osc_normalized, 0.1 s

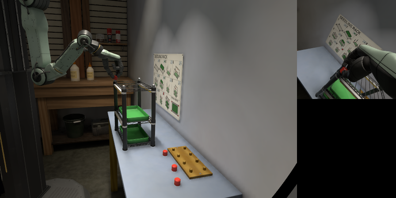R 474 88 352, 16 17 -97, 74 63 23, 12, tips 20 43 148, 31 74 150, 8 73 150, -13 49 76. Base. Camera 785 -1017 476, -9 97 -23, 99 10 2

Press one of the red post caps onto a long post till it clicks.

[0.000, 0.000, 0.000, 0.021, -0.036, 0.042, 1.00, 0.000, 0.000, 0.000, 0.000, 0.000, 0.000, 0.000, 0.000, 0.000, 0.000, 0.000, 0.000, 0.000, 0.000, 0.000]
